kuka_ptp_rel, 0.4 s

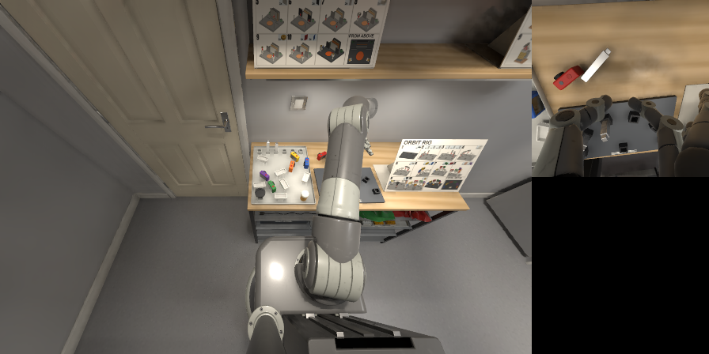R joints 11 67 -30 59 8 70 40, 707 -322 112, -2 -7 -100, -13 -99 7, 27, tips 0 -26 176, 30 124 157, 0 24 178, -30 125 157. Torso joints 880. Base. Camera 11 156 896, 55 -1 -84, -1 -100 0

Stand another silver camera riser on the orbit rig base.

PTP_REL {A1 -1.30, A2 10.06, A3 -6.81, A4 -17.09, A5 3.09, A6 12.77, A7 33.68}
GRIP(26.8)
